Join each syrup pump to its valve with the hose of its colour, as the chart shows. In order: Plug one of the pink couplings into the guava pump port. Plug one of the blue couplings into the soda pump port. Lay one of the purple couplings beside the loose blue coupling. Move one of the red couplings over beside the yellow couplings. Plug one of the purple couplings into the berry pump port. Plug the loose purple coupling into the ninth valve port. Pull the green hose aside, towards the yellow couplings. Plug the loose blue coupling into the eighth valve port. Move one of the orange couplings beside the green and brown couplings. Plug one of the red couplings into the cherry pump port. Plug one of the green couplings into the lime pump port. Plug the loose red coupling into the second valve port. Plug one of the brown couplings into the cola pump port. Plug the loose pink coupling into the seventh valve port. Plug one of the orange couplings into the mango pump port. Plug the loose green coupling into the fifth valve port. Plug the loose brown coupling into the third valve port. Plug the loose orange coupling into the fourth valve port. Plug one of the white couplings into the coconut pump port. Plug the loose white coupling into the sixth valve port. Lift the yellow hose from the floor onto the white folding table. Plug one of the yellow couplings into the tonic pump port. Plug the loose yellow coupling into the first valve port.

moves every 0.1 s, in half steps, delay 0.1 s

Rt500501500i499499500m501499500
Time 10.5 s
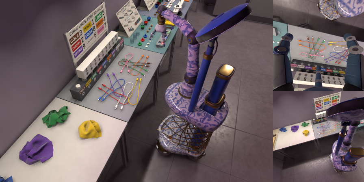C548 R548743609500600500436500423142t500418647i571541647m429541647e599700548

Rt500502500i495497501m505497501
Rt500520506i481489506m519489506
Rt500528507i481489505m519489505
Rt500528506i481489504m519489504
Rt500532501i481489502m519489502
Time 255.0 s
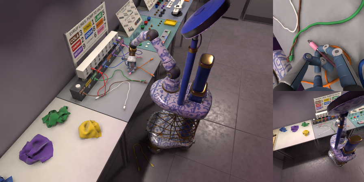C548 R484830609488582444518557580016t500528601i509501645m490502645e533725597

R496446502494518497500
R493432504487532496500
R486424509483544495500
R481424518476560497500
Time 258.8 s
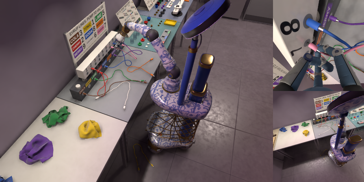C548 R447786644444582488571539441016t500528601i509501645m491503645e531720588

R486496503
R483496506
R479498508
R478498509
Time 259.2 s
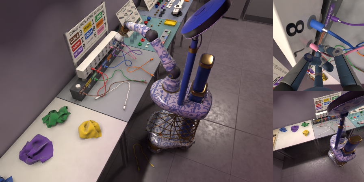C548 R445785645445582488571539441017t500528601i510504645m491507646e529723589

R474496511
R474498511
R475498509t500500499
R479498508
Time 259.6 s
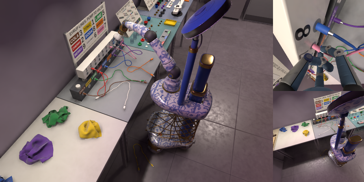C548 R442784646445583487571538441022t500528601i510510646m492513646e527726591

R483496506t500500501
R485496505
R485496505500502503500t500500502
R485494505
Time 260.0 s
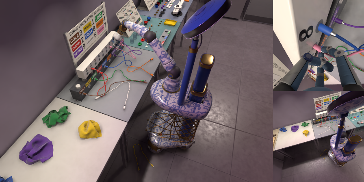C548 R442784647445583487571538441025t500528602i510512647m492514646e527726592

R487496502
R498502496
R512508490
R517510488
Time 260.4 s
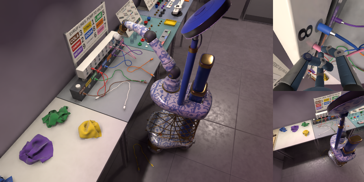C548 R442784646445582487571538440021t500528603i510509647m492511646e527725591

R517508488
R512504492i486498493m512496493
Ri488502495m512500494
Ri488504496m512502495
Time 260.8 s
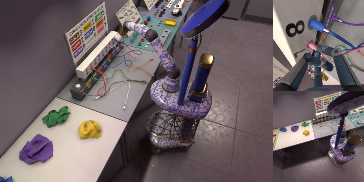C548 R445785644444582488570539440014t500528603i508499644m492501644e530722589

hold
Rt500500498i506504501m495503500
Ri508504499m492504499
Rm491503499
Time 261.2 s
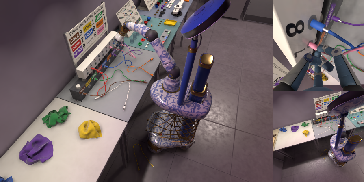C548 R445785644444582488570539440015t500528602i509501644m491502644e530722589

Ri509505500m490505500
Ri504505502m496504502
Rt500500501i500504503m500503503
hold
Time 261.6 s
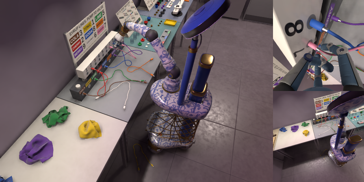C548 R445785644444582488570539440029t500528601i518507645m482508644e530722589

Rt500500501i497501501m503500501
Rt500500501m502500501
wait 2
R504494501
R510486501
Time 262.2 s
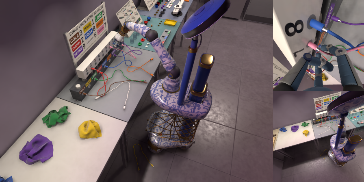C548 R445785644444582488570539440026t500529602i515508646m485508647e530722589

R523476499500498500500
R534468496500494500500
R546468488501486499500
R556476481504474498500
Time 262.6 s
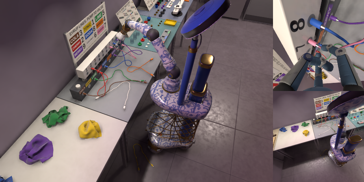C548 R450781644444582487571539442026t500528602i515508646m485508647e533719588

R566490474506458500500
R570504469508442500500
R571520465510428501500
R569534461510418501500
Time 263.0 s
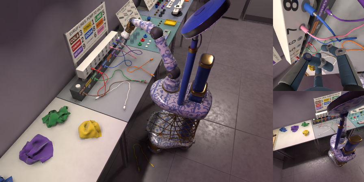C548 R463778639449583476584542466026t500529602i515508646m485508647e539715587

R569540461510414504500
R571544459510410507500
R574544459509408508500
R574544459507410510500
